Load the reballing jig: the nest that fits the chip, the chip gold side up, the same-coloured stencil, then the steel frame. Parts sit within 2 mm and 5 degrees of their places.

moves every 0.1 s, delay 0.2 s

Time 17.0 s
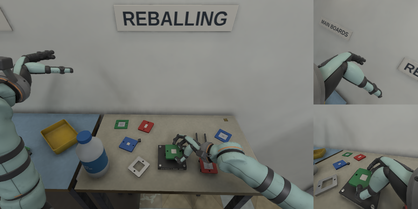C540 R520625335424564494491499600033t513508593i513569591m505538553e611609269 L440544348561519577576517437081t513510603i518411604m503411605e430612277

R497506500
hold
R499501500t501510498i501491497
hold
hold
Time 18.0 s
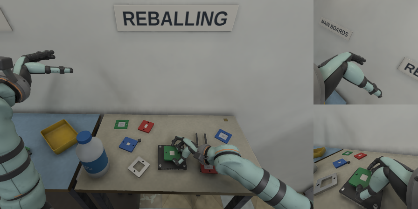C540 R519629335423564494491499600033t514508593i513570591m505538553e610611268 L440544348561519577576517437081t513510603i518411604m503411605e430612276

hold
R497503499
hold
R497502499500500499500
R497502499499500497500
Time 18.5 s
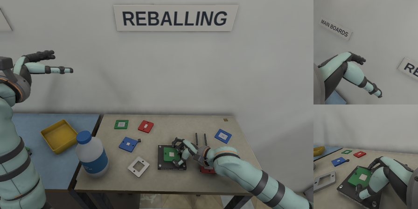C540 R519631336423564494492499600034t515508593i513569591m505538551e609611267 L440544348561519577576517437081t513510603i518411604m503411605e430612276

R497502500499500494500
R497501500499500494500
R498501500499500495500
R498501500499499496500
Rt496510498
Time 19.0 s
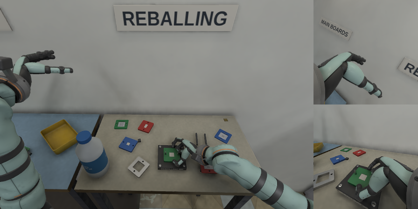C540 R519631336428569493491501600034t515508593i513569591m505538551e609610269 L440544348561519577576517437081t513510603i518411604m503411605e430612276

hold
hold
Rt499505499i501495499m500500501
Rt501500500i500499500
Rt500499501i500501501
Rt502498502i500502502
